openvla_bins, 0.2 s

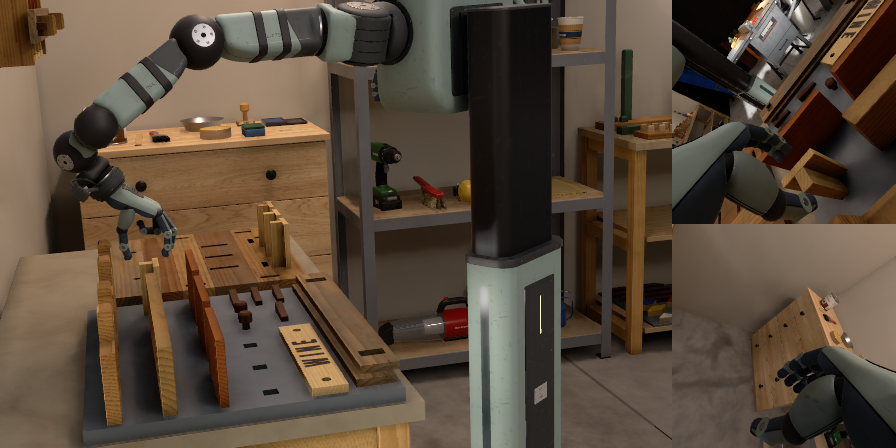R 132 -316 2463, 4 97 23, -85 -9 52, 50, tips 13 8 105, 18 71 106, 3 71 105, -10 72 102. L -317 46 1659, 5 97 24, -97 10 -20, 48, tips 13 -9 104, 20 -70 105, 6 -70 105, -8 -34 55. Base. Camera 540, -5 -97 -23

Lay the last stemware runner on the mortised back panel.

128 128 129 128 128 128 159 128 128 128 128 128 128 128 128 128 128 128 128 127 129 128 128 128 128 153 128 128 128 128 128 128 128 128 128 128 128 128 128 128 128
